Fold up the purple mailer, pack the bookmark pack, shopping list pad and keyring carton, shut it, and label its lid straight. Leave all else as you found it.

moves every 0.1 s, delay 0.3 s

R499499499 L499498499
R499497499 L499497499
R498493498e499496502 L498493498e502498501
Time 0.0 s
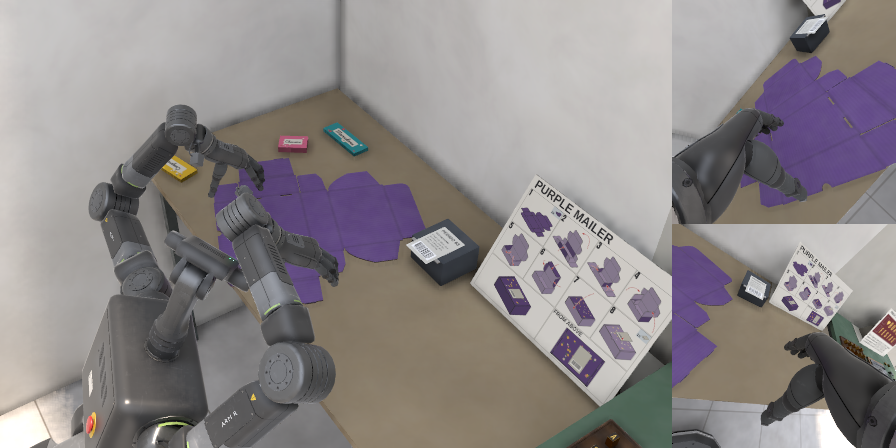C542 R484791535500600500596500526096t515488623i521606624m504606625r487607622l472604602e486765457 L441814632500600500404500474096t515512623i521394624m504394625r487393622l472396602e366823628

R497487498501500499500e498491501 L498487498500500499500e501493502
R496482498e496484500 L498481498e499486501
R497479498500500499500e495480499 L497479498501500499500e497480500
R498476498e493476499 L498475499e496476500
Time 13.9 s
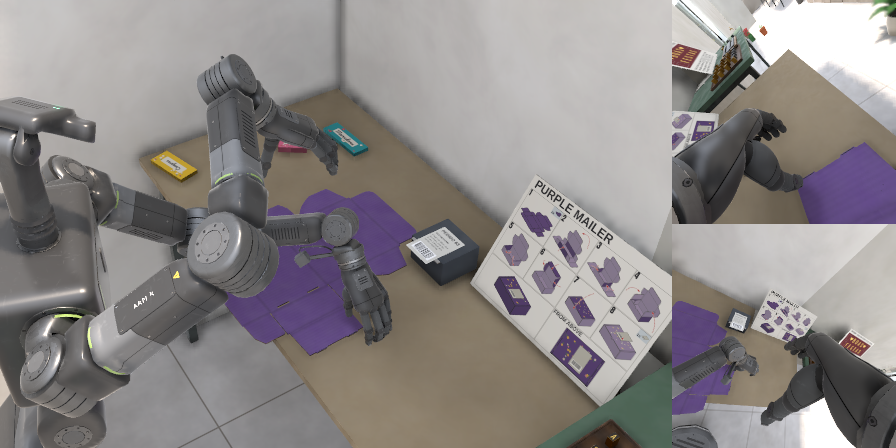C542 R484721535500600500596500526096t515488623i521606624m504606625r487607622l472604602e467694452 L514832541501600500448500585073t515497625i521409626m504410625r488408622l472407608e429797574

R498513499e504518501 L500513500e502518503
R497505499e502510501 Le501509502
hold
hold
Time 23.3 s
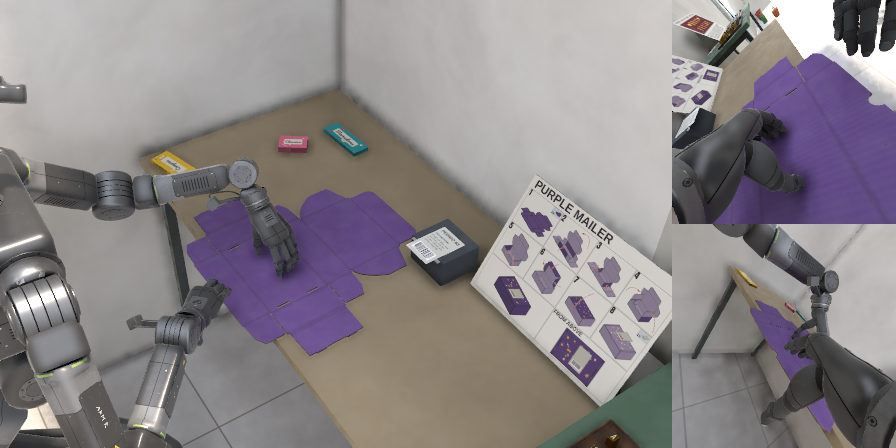C542 R428842554508591540518460590096t515488623i521606624m504606625r487607622l472604602e406818437 L462844602501600500436500577073t515498625i521410626m504411625r488408622l472407608e373802611

Li500499499
Lt499498499i500500499
R502500501499500500500 Lm500496501
R501500501
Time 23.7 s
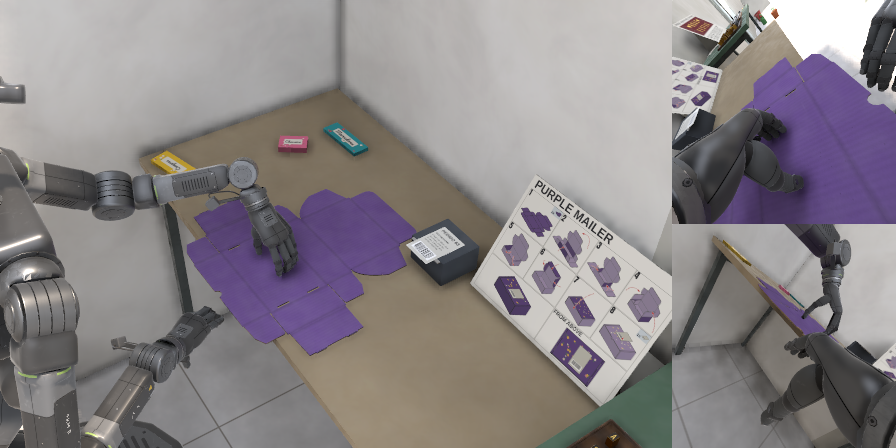C542 R422862555516591539535458584096t515488623i521606624m504606625r487607622l472604602e380825443 L461844602501600500436501577073t515498625i521409626m504411625r488408622l472407608e373802611

hold
R506498505500501500500 L499507501i500500501m500495501
R516496513500503500500 L499511500t500499501
R521488516500503500500e506509521 L499512500m500495501
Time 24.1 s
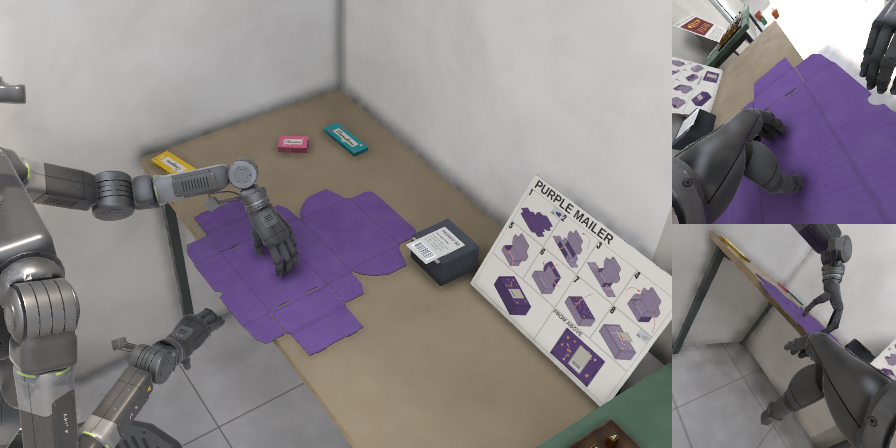C542 R422863555517591539535458583096t515488623i521606624m504606625r487607622l472604602e379825443 L462844602501600500436501577072t515497624i521409625m504411625r488408622l472407608e373802611

R518478513500502500500 Lm500494501
R513470509 L498513501m500493501
R512465508 L498513501m500493501
R513465509r499504499 Li500500499
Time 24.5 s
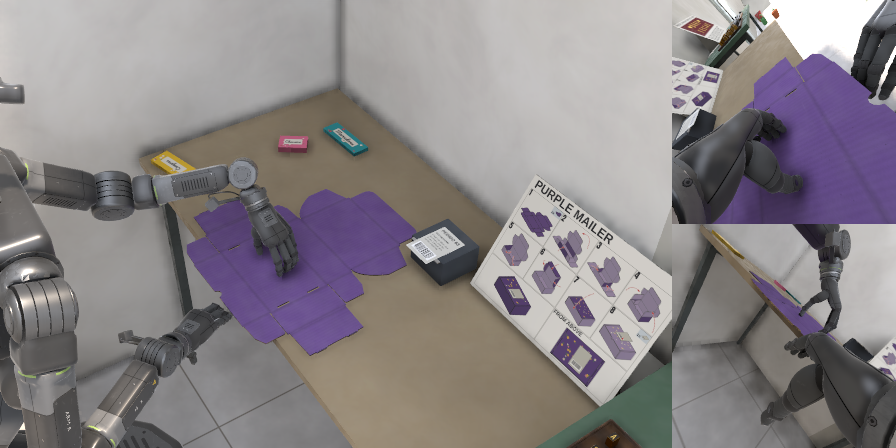C542 R427861559518591538538458582096t515488623i521606624m504606625r487607622l472604602e381827448 L462844602501600500436501577072t515498624i521409626m504412625r488408622l472407608e373802611

R516466511r498505498
R519469513499500500500l499503498
R523473516498500501500r499504498
R527479518496500502500r499504499l499505497
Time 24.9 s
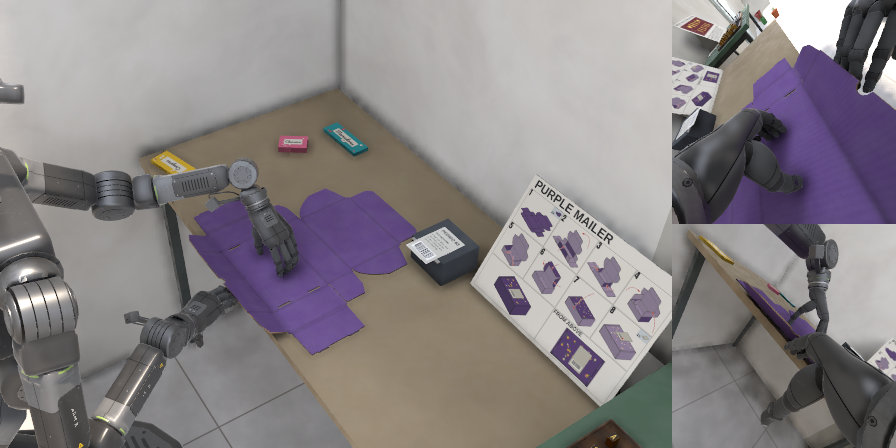C542 R431849562518591538538458582096t515488623i521606624m504606625r488604623l472603603e385829453 L462844602501600500436501577074t515498624i521409626m504409625r488408622l472407608e374802611

R530485520492500503500l499505497 Lt501498501i500500501
R531494521490500504500l499506497 Lm500496501
R530504521490500505500r499507498l499503498
R524509516493500504500r498508498l500501500 Lt501499500m500498501
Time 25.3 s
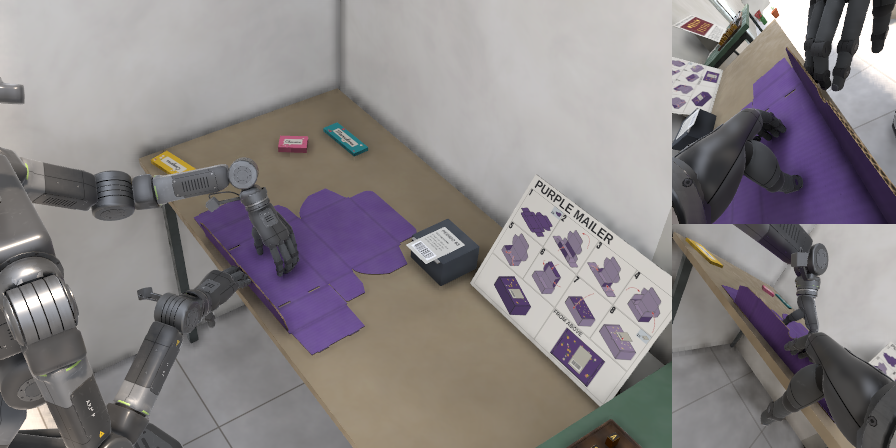C542 R439839567516592535539462584096t515488623i521606624m504606625r487606622l473602604e396830462 L462844602501600500436501577074t515498624i521409625m504409625r488408622l472407608e374802611

R513506509r498509498l500499501 Lt501494500i500503500m500501500
R505503503 Lt501486500i500507500m500504500
Rr497510497 Lt501481500i500510500m500505500
Lt501483500i500508500
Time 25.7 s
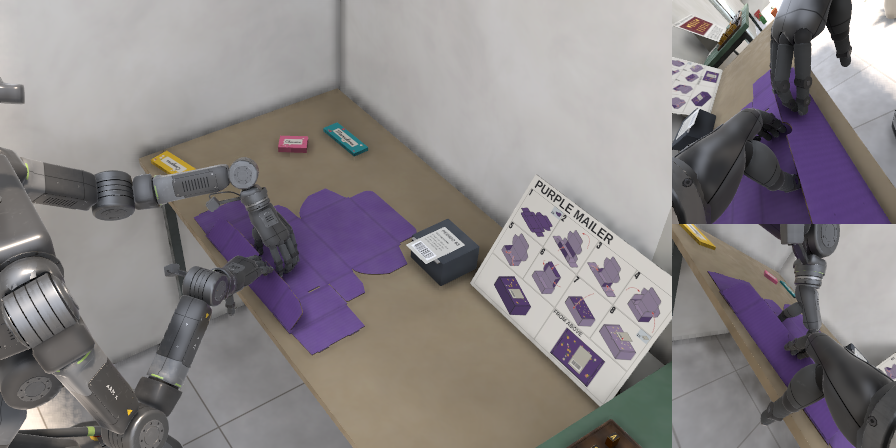C542 R448839574511597524541474588096t515488623i521606624m504606625r488604622l472606601e409829475 L462844602501600501436500577074t515497625i521409626m504409625r488408622l472407608e374801611

R504501501498500501500r496510497 Lt501489500i500504500m500502500
R505490498497500502500r496510497 Lt501492500i500502500
R508478496496499502500r496510497 Lt501495500i500501500m500499500
R513472496495499503500 Lt501496500i500500501
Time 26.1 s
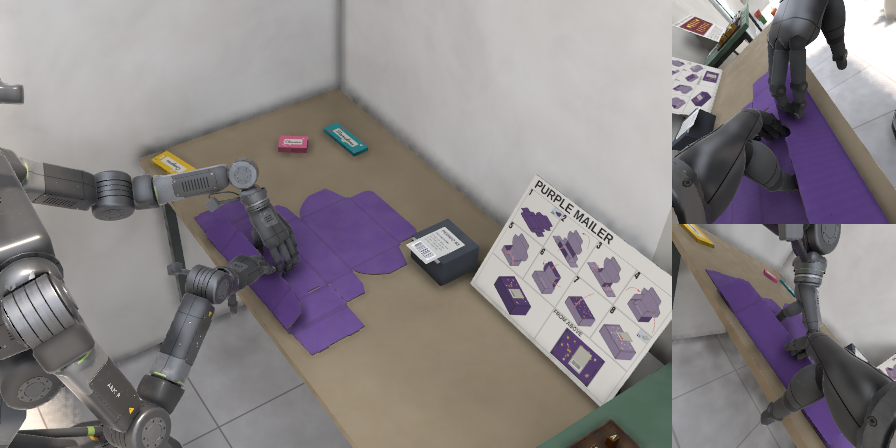C542 R450839575511597523541474588096t515488623i521606624m504606625r489605622l472605602e409829476 L462844602501600500436500577070t514496625i521412625m504412625r488408622l472407608e374801611

R519475497494499503500t500502501i500498501m500498500r500495501l500498501 L497510501500499501500t501497500i500499500
R525489494494496503500t500508501i500492501m499493500r502485502l500494504 L494499502500495501500t501498500
R527505488494492502500t500512501i500489501m500488500r502482502l500492504 L490487503500489501500t501493501i500504500m500503501r500508500l501507501
R527513484494490502500t500513501i500489500m500488500r502486501l501493504 L486485504500481500500t502480499i500513500m500508500
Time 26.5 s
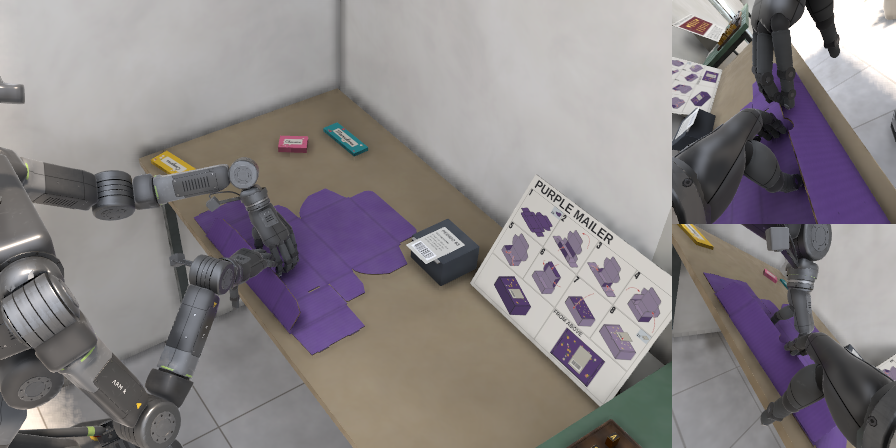C542 R452832573509598519540479589096t515488623i521606624m505605625r485615619l472605602e415826478 L462844602501600500436500577069t514496624i521412625m504412625r488408622l472407608e374801611

R525514483494490502500t500510502i500497501m500499500r501494500 L483491504500474500500t502464494i500521499m500512499e469519508
R519515483495491502500t500511502i500496501m500501500r500497500l500499500 L481500503500472500500t500502500i500501500m500501500r500501500e467520505
R510510489497494501500t499515499i500480500m500481500r500480500l500486503 L487501502500481500500t499515501i500493500m500499500r500501500
R503504495t500509497i500486499m500484500r500485500l500487502 Lm500497501
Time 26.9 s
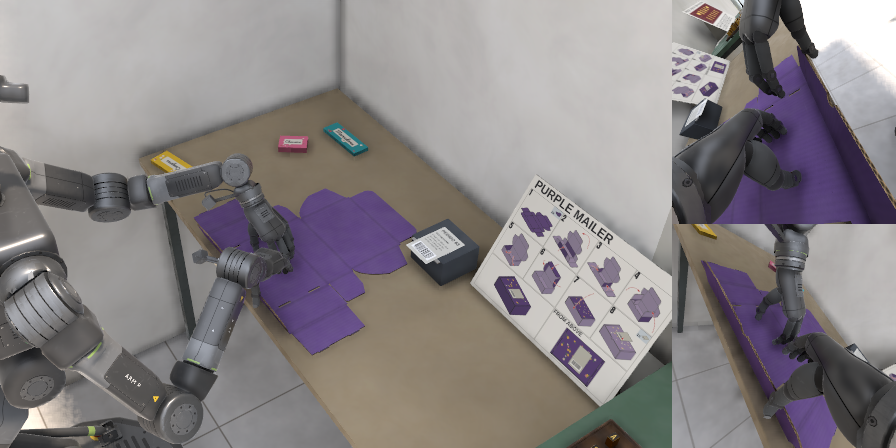C542 R463832569505599511532488594081t515498624i521594625m504594625r487596621l472595607e425821478 L459841603500600500426500567057t515487625i521417625m504414625r488415622l473414609e368806613

Rt500499498i500498499m500494500r500496500l500496501
Rt500489499i500512499m500510499r500511500l500506500
Rt500489500i500511500m500511500r500511500l500507499 L499499500500500500500
R499499499
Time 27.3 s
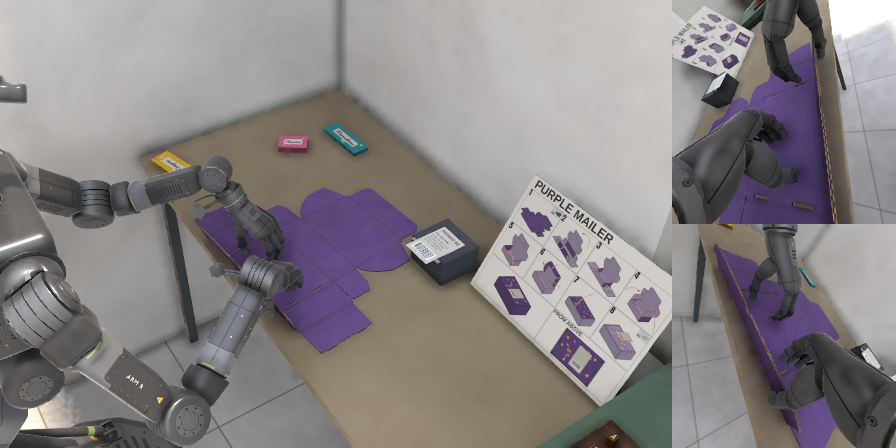C542 R468837564502600506524493597049t515515625i521578626m504580626r488580622l473584609e429819475 L454841604500600500411500545055t515487624i521418625m504417625r488416622l473414609e359811614

R501502497499499500500t500497500m500502500l500503499 L496500501500495500500
R502507494499498501500 L493501501500489500500
R494513489499498501500 L487502502500481500500
R484517485 L483503502500476500500
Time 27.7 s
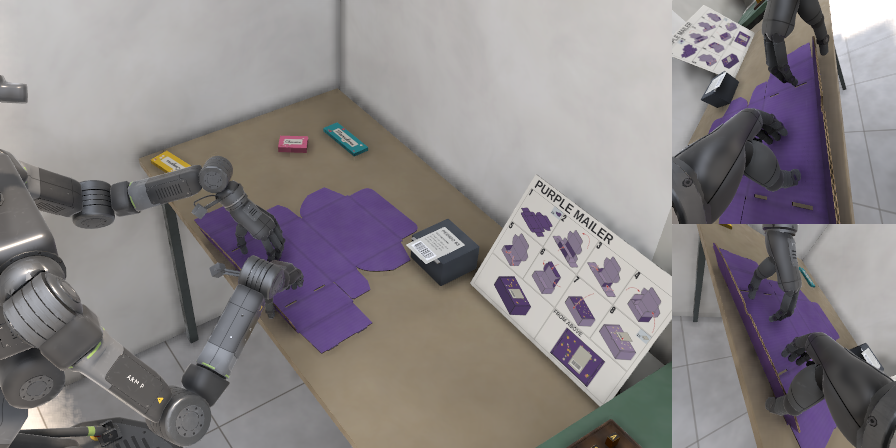C542 R468837564502600506524493597070t515505625i521589626m504590625r487590622l473589609e429819475 L454841604500600500411500545057t515489624i521417625m504417626r488417622l473414609e359811614

R476513483 L479502498500479500500
R473505482500501500500 L476500492500486500500
R472500482 L475499488500490500500
R472500482500501500500 L475499487500491500500
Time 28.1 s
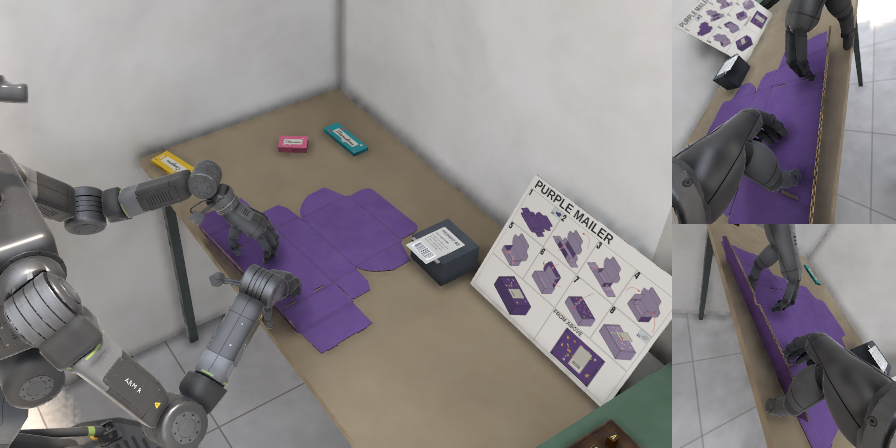C542 R466842560501600505522495597073t515503625i521590626m504591625r487591622l472592608e426820470 L450842605500600500403500523057t515489624i521417625m504417626r488417622l473414609e352816613

R472500483500502500500 L476500487500492500500
R472500483 L476500487501492500500
R472500483 L476500487500491501500
R474499484499501500500 L477500487500491501500
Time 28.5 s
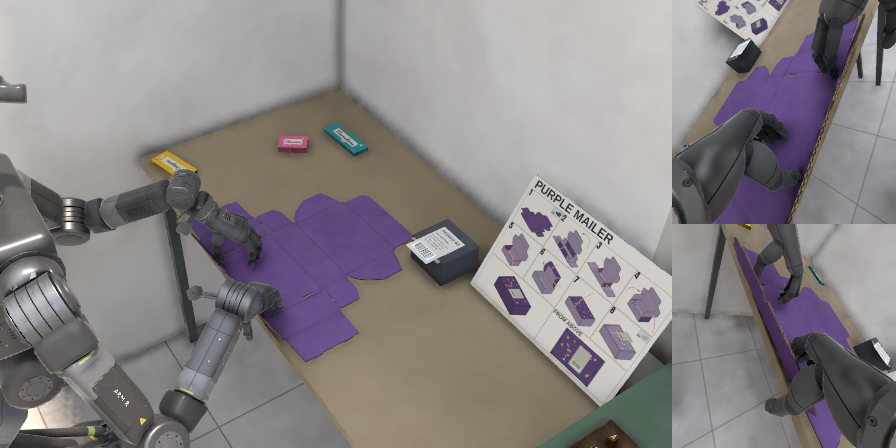C542 R455843553501600505523494597073t515503625i521591626m504591625r487591622l472592608e419822461 L440842601500600500400500505057t515489624i521417625m504417626r488417622l473414609e343821609

R486498491 L490500491500492500500
R499497500 L505501495500493500500
R508496505 L510506499
R509496507e505502510 L506510501500498501500
